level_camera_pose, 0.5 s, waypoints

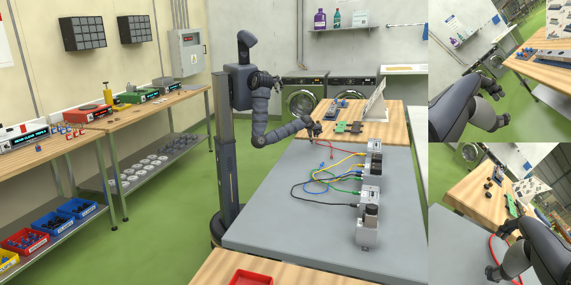R 585 738 2064, 22 96 19, 55 -28 79, 60, tips 15 4 123, 24 79 125, 6 80 125, -10 40 66, -22 39 59. L 478 534 2676, 27 94 23, -64 35 -68, 33, tips 15 -23 124, 23 -71 125, 6 -70 126, -10 -40 66, -21 -39 59. Base. Camera 778, -3 33 94, 100 8 0
R646684766522596519555472579060t500500500i500500500m500500500r500500500l500500500 L619634919527594523436535432033t500500500i500500500m500500500r500500500l500500500 B500500500

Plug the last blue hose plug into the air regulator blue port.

R646674766516598510556483581051t499509501 L619634919527594523436535432032l500500499
